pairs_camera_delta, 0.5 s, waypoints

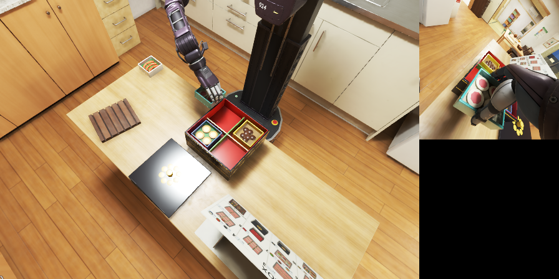R 6 -193 890, 2 49 87, 73 59 -35, 81, tips 12 -12 103, 18 91 104, 3 89 105, -11 89 102, -24 84 88. Base. Camera 879, 2 -46 -89

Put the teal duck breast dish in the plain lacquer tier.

position x=+63 y=+60 z=-18 rotation rx=-0.3 ry=+0.0 rz=+0.0 grip=-7 thumb thumb_x=-1 thumb_y=+22 thumb_z=+4 index index_x=-1 index_y=-13 index_z=+4 middle middle_x=+0 middle_y=-7 middle_z=+0 ring ring_x=+1 ring_y=-4 ring_z=+1 little little_x=+0 little_y=+1 little_z=+0 | base forward=+0 left=+0 turn_left=+0.0
